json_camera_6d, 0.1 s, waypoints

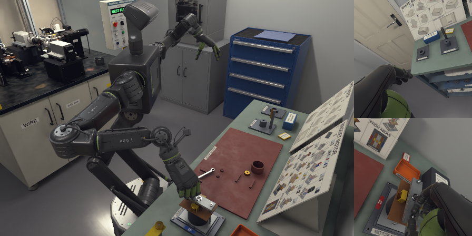R 36 256 842, 1 85 53, 70 37 -61, 2, tips 18 33 106, 19 55 108, 7 44 74, -10 40 66, -21 39 59. L 171 -338 1412, 1 85 53, -99 -7 13, 96, tips 15 12 123, 21 -106 124, 4 -106 125, -13 -107 122, -28 -104 102. Base. Camera 775, -1 -85 -53
{"right": {"position": [0.036, 0.256, 0.842], "rotation": [0.712, -0.383, 0.589, 0.702, 0.371, -0.608], "gripper": 0.002, "thumb": [0.018, 0.033, 0.106], "index": [0.019, 0.055, 0.108], "middle": [0.007, 0.044, 0.074], "ring": [-0.010, 0.040, 0.066], "little": [-0.021, 0.039, 0.059]}, "left": {"position": [0.171, -0.338, 1.412], "rotation": [-0.149, 0.529, -0.836, -0.989, -0.071, 0.132], "gripper": 0.096, "thumb": [0.015, 0.012, 0.123], "index": [0.021, -0.106, 0.124], "middle": [0.004, -0.106, 0.125], "ring": [-0.013, -0.107, 0.122], "little": [-0.028, -0.104, 0.102]}, "base": [0.000, 0.000, 0.000]}

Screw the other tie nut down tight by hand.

{"right": {"position": [0.035, 0.256, 0.843], "rotation": [0.712, -0.383, 0.589, 0.702, 0.372, -0.607], "gripper": 0.000, "thumb": [0.018, 0.037, 0.105], "index": [0.020, 0.051, 0.106], "middle": [0.007, 0.044, 0.071], "ring": [-0.010, 0.040, 0.063], "little": [-0.021, 0.039, 0.057]}, "left": {"position": [0.171, -0.338, 1.413], "rotation": [-0.149, 0.528, -0.836, -0.989, -0.071, 0.132], "gripper": 0.096, "thumb": [0.015, 0.012, 0.123], "index": [0.021, -0.106, 0.124], "middle": [0.004, -0.106, 0.125], "ring": [-0.013, -0.107, 0.122], "little": [-0.028, -0.104, 0.102]}, "base": [0.000, 0.000, 0.000]}
